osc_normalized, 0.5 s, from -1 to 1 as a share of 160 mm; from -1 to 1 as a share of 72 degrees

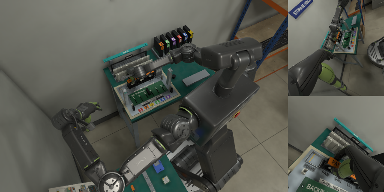R 559 83 37, 0 3 -100, 98 -20 0, 18, tips 15 28 124, 23 61 125, 7 62 124, -10 43 56, -22 42 51. L 343 447 271, -1 -1 -100, -49 87 -1, 96, tips 15 12 123, 21 -106 124, 4 -106 125, -13 -107 122, -28 -104 102. Base. Camera -139 502 1136, 42 -31 -85, -63 -78 -2

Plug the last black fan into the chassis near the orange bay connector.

[0.016, -0.001, 0.100, 0.000, 0.000, 0.000, 0.92, 0.000, 0.000, 0.000, 0.000, 0.000, 0.000, 0.000, 0.000, 0.000, 0.000, 0.000, 0.000, 0.000, 0.000, 0.000, 0.016, 0.001, -0.006, 0.000, 0.002, 0.000, -1.00, 0.000, 0.000, 0.000, 0.000, 0.000, 0.000, 0.000, 0.000, 0.000, 0.000, 0.000, 0.000, 0.000, 0.000, 0.000, 0.000, 0.000, 0.000]
